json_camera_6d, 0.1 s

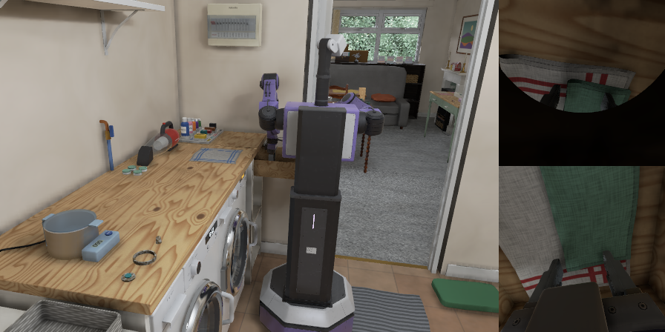R 320 -12 2273, -1 94 34, 21 -33 92, 65. L 141 -27 2310, -1 94 34, 21 -33 92, 66. Base. Camera 1509, 1 -94 -33
{"right": {"position": [0.320, -0.012, 2.273], "rotation": [-0.978, -0.079, 0.194, 0.209, -0.328, 0.921], "gripper": 0.065}, "left": {"position": [0.141, -0.027, 2.310], "rotation": [-0.978, -0.082, 0.194, 0.210, -0.326, 0.922], "gripper": 0.066}, "base": [0.000, 0.000, 0.000]}

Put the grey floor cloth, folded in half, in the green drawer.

{"right": {"position": [0.320, -0.011, 2.270], "rotation": [-0.978, -0.079, 0.194, 0.209, -0.328, 0.921], "gripper": 0.065}, "left": {"position": [0.140, -0.026, 2.308], "rotation": [-0.977, -0.082, 0.195, 0.211, -0.326, 0.922], "gripper": 0.066}, "base": [0.000, 0.000, -0.001]}
